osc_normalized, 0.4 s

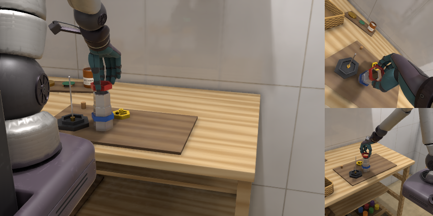R 562 52 147, 0 0 -100, 99 10 0, 48, tips 15 17 124, 21 79 125, 4 80 125, -12 73 121, -28 87 110. Camera -423 -339 469, 91 20 -35, 21 -98 1

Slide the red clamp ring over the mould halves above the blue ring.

[-0.005, -0.006, -0.116, -0.005, 0.002, -0.010, 0.31, 0.000, 0.000, 0.000, 0.000, 0.000, 0.000, 0.000, 0.000, 0.000, 0.000, 0.000, 0.000, 0.000, 0.000, 0.000]
